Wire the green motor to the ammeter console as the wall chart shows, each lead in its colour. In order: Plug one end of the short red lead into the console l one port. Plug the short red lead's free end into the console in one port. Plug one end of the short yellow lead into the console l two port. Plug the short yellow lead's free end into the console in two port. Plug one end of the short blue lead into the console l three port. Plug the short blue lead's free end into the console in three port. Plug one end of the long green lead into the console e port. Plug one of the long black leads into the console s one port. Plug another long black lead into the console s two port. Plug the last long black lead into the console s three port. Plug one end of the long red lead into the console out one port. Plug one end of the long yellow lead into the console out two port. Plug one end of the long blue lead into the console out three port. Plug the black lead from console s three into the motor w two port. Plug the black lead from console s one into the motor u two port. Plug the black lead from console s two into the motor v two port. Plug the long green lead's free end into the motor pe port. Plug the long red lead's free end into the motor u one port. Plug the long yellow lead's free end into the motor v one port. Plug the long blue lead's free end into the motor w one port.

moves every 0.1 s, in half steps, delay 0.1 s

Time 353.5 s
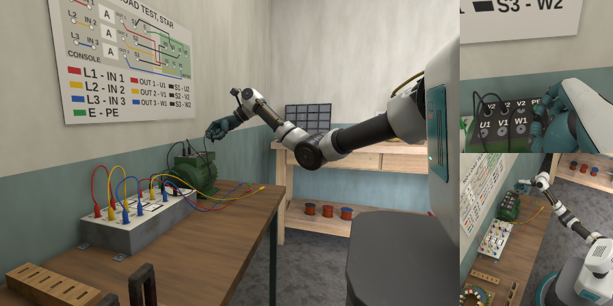C510 R479526474450576458432495573000t518536605i519556608m506545563r490543556l478542551e564529419

R424510489483524512500t502513495i503485489
R438514491487518509500
R456510493494512507500
R480502497
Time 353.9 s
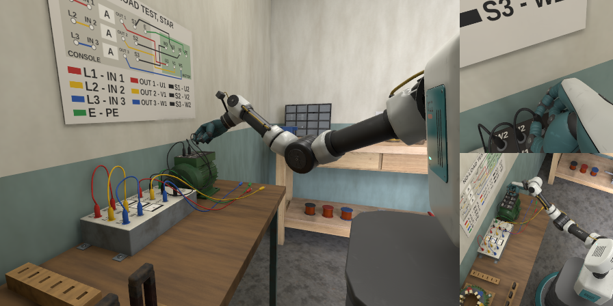C510 R464528472437566458445500583000t518536605i519556608m506545563r490543556l478542551e555529413

R495500497500502502500
hold
hold
hold
